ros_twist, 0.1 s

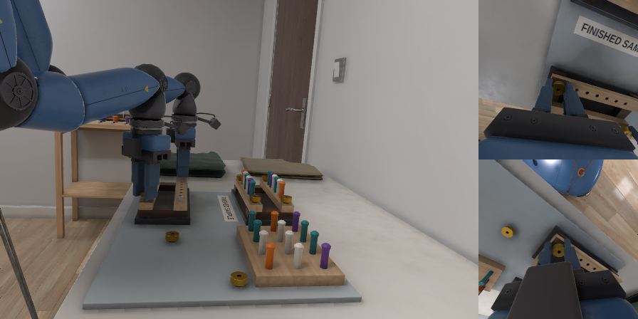R 363 77 857, 0 0 -100, -53 85 0, 24. L 493 252 857, 0 0 -100, -16 -99 0, 24. Base. Camera 232 -641 1067, 43 89 -18, 90 -42 7

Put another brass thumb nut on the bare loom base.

right_twist: {linear: {x: 0.000, y: 0.000, z: -0.007}, angular: {x: 0.00, y: 0.00, z: 0.00}}
right_gripper: {position: 0.000}
left_twist: {linear: {x: -0.005, y: -0.001, z: -0.005}, angular: {x: 0.00, y: 0.00, z: 0.00}}
left_gripper: {position: 0.000}
cmd_vel: {linear: {x: 0.000, y: 0.000}, angular: {z: 0.00}}
